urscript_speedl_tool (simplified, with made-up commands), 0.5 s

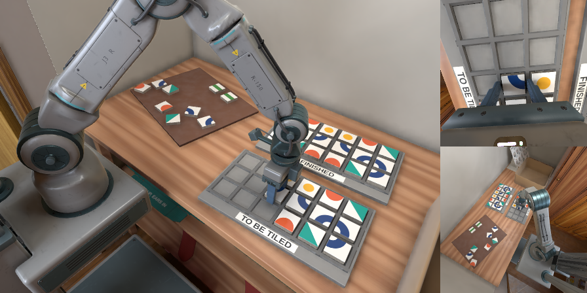R 148 607 495, 0 100 0, 59 1 80, 57. Base. Camera 1456, 0 67 74, 100 0 0

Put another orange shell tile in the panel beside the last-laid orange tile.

speedl(in_tool([0.036, 0.008, -0.059, 0.00, 0.00, -0.12]), a=5)
rq_move(137)
set_base([0.000, 0.000, 0.000])
